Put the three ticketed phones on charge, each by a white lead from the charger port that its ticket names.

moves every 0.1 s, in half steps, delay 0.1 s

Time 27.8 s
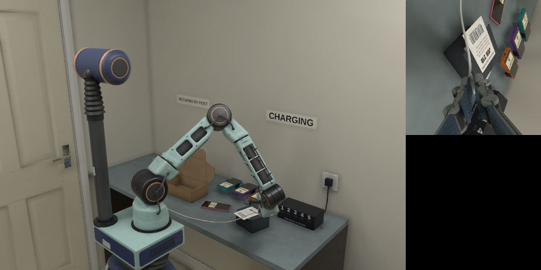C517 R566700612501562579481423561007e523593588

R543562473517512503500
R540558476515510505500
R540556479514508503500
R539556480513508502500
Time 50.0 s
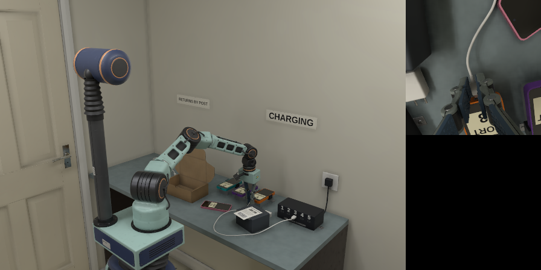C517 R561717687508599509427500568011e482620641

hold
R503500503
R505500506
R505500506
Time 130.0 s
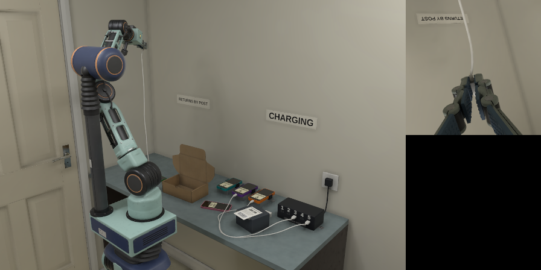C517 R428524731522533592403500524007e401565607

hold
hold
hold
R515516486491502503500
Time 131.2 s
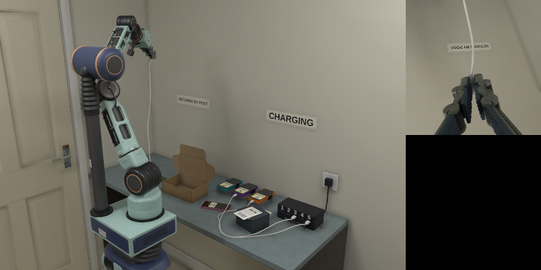C517 R442537718527557577405500533007e407561606

R558562448466510510500e526494514
R567570443463510513500e531494518
R571576438460510516500e538494522
R571578438458508517500e544496527
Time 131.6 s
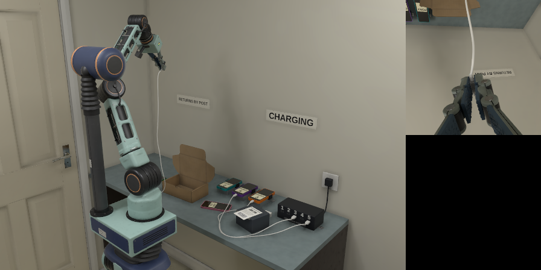C517 R456551705525578558408500539007e414559609

R568578438457506519500e549498534
R570580437457506519500
R573582437457508519500
R570580437464508517500
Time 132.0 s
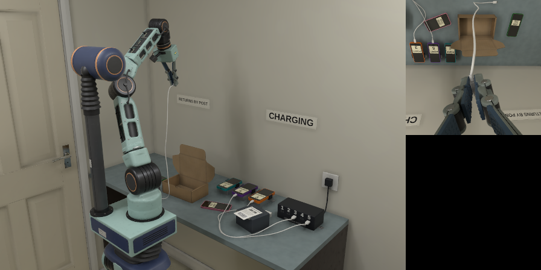C517 R471569692514594530410500543007e423559615

R568582436470508515500e525496504
R566580435477508511500
R567580437480510508500
R568584438484510507500
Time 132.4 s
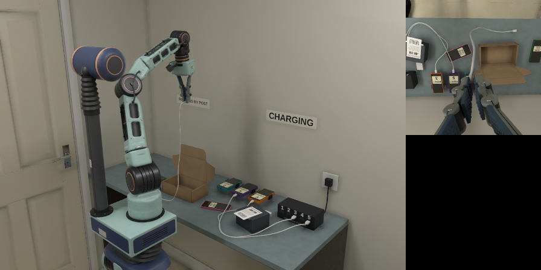C517 R485587677505599511413499549007e427558615

R570586437490512507500
R570588434495514510500e509494492
R571588433500516514500e518496499
R571590436504518516500
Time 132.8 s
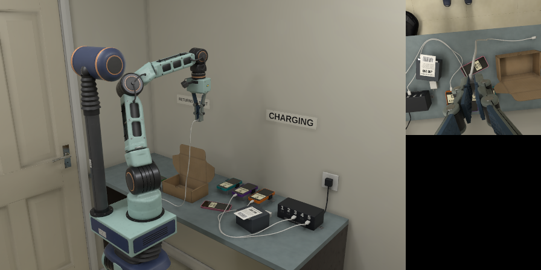C517 R500607663496600506418493557007e430557613

R573592434508522517500
R573594431514526515500
R573596431518528513500e548494493
R571596433524530511500e553498494
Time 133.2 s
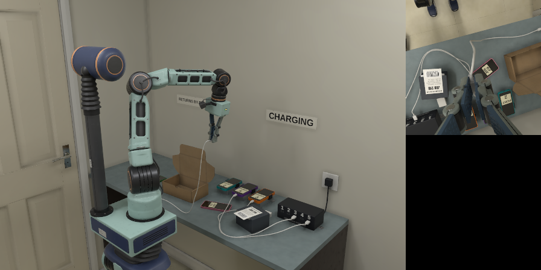C517 R515628649485597517432477569007e441556612

R574600433527532508500e561500498
R573598434524530508500e575510509
R573602434522530509500e593524525
R570600440522530509500e605536530
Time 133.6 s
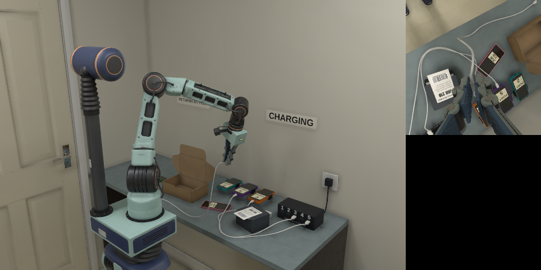C517 R530650634484591539451458577007e459558614

R568598441522528509500e620548525
R570602440524526511500e633562512
R573610437525528512500e647578496
R574608439525526509500e645588479
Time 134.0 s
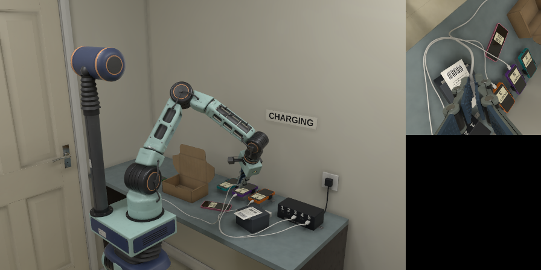C517 R543669623486582555468443576007e480568618

R574610439527526508500e643600459
R571608444528524507500e628606443
R568606447527522505500e612610430
R561592454524518502500e587602429
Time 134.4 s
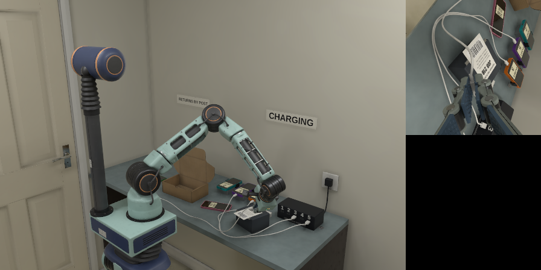C517 R559692610492568573486427567007e511589609

R552578462520516501500e564590434
R545566469517514501500e547580442
R540562473516510502500
R539558474514508500500
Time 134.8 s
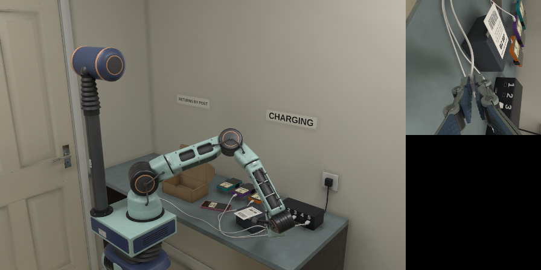C517 R571711601499555584494416555007e529614591

R540558476514508500500
R539556477511508500500
R539556477507508499500
R529540484503506500500
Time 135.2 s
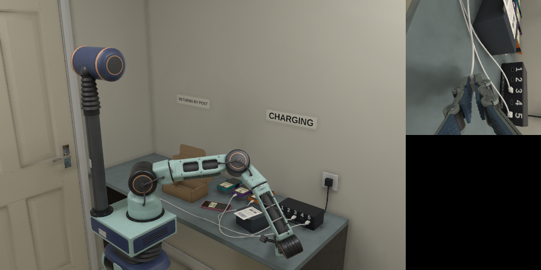C517 R578722596502548588497412548007e532626581

hold
hold
hold
R500500500500500500500
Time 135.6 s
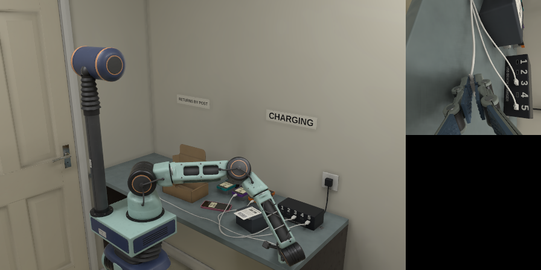C517 R581725595504547588498412547007e533632577

R500500500500500500521
R500496500
R500492500
R499484490494500500500e500486511
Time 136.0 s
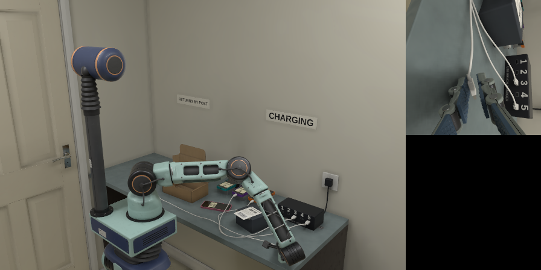C517 R581724595504547588498412547027e533631577

R499476479484498498500
R498472486469494496500
R496474498455492496500
R497476511445490494500
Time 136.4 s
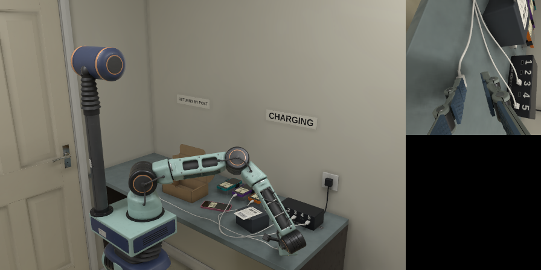C517 R580719592503564576494424564028e531620588

R497478514442488491500e452434624
R497482514441488490500
R498486516440488488500
R500488514441488487500
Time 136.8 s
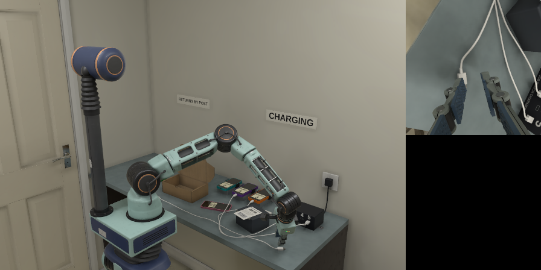C517 R580715595504590543484459590028e519608614

R500490514442488486500
R500492511451490486500e428504598
R498494510461492488500e437514582
R500496506473494492500
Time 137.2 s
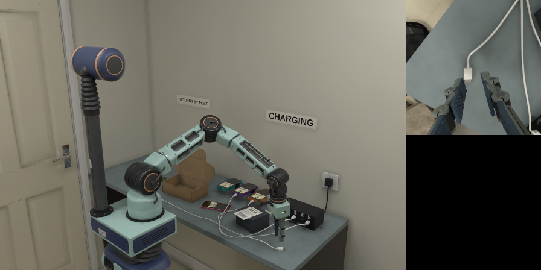C517 R579713597511599511475492597028e507606630

hold
hold
R500502500
hold
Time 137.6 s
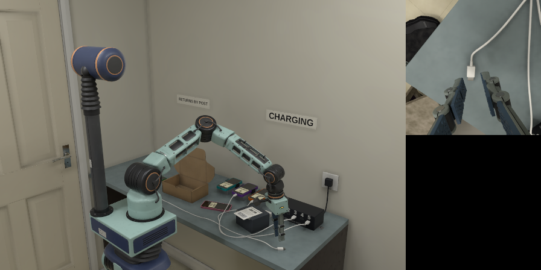C517 R580712598513599504474500596028e502608637

hold
R499518499500518503500
R499534499498536504500
R497542500498540504500
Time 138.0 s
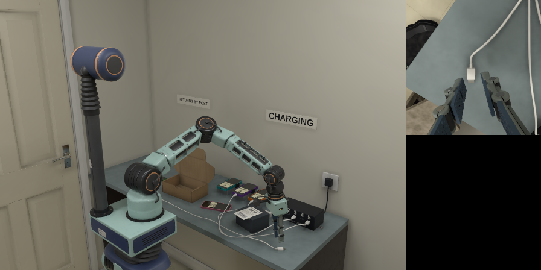C517 R579715598512599502482500598028e502609637

R497542500498534504500
R499540499500522503500e510536505
R499534499501512501500
R499522499
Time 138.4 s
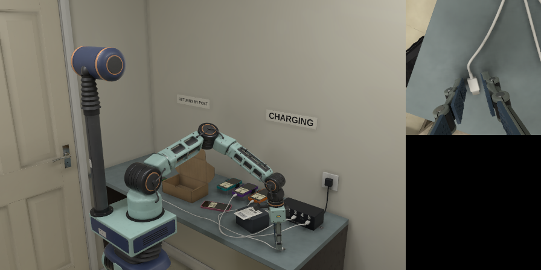C517 R579724598510600499505500600028e505618639

R500512500
R500506500
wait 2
R501504501500500500490
R501504501500500500490
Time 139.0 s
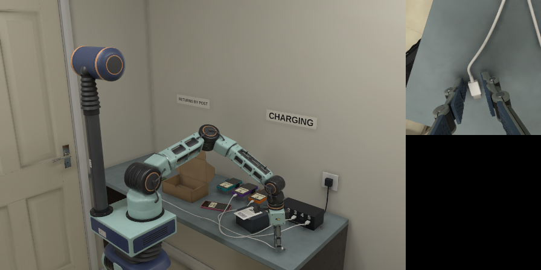C517 R579725598510600500505500600028e505619639

R500504500500498500490
R499504501500498500479
hold
hold
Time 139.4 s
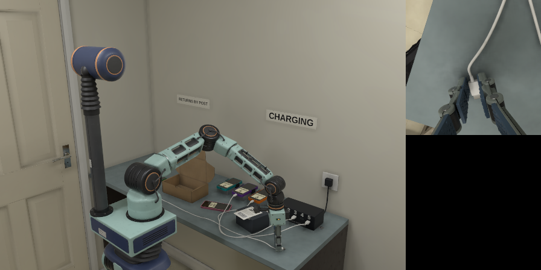C517 R579726597510600499505500600016e505619639

hold
hold
R501490507500496500500
R504468519500490500500
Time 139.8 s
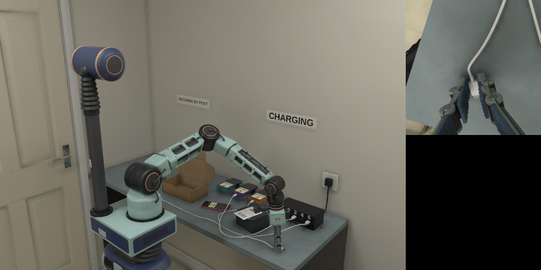C517 R579726598510599499505500600015e505619639

R510448534500482500500
R515444554500476500500e480478511
R521454571500468500500e481488512
R524470587500460500500e487494510
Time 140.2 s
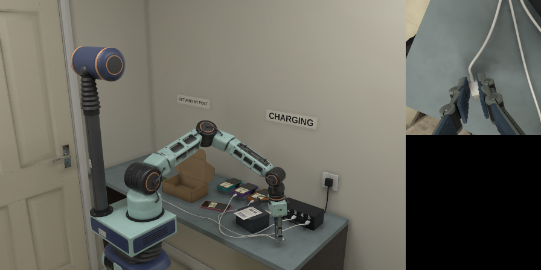C517 R582715607510599501489500599015e501613641

R526484591501454499500e494500505
R525494597501450499500e497508506
R525500600503450500500e504516502
R527504596503452500500e511522498
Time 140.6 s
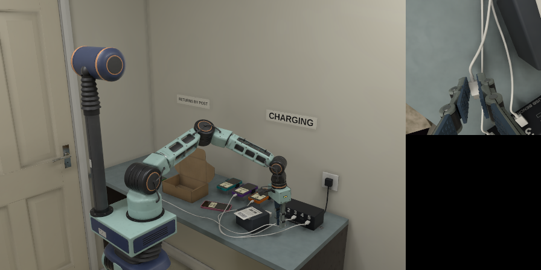C517 R587712627509600504456501590015e500615642

R522510581501460499500
R518514566501468499500
R514516550504476499500
R510518537503482500500
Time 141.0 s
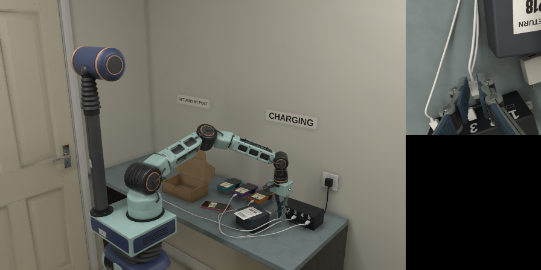C517 R592714644508600506432500574015e503621641

R506514524501488499500
hold
hold
hold
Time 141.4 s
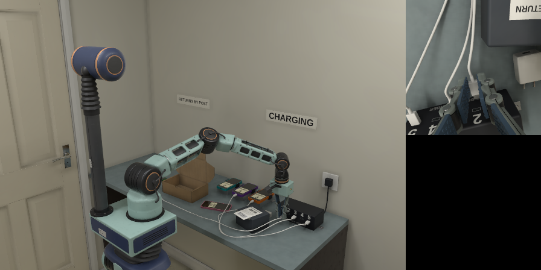C517 R593717648507599508427500568015e504622641

hold
R513500502
R524500505
R522502506
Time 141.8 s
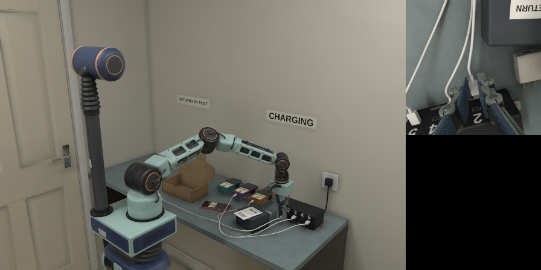C517 R594716648508599508427500569015e505623640

R515500510
R508500512
R507500510
R507500507
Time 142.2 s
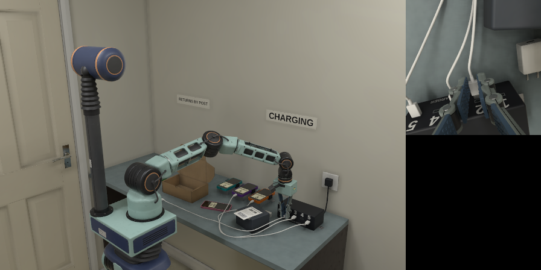C517 R598717650507599508427500569015e508626637

R505498506
R508498509503500497500
R512498513
R515498516504500496500
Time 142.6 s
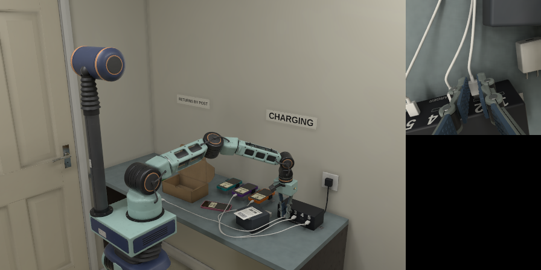C517 R598717650507599507427500568015e509627637

R519498520
R521498522506500495500
R522498523506500492500
hold
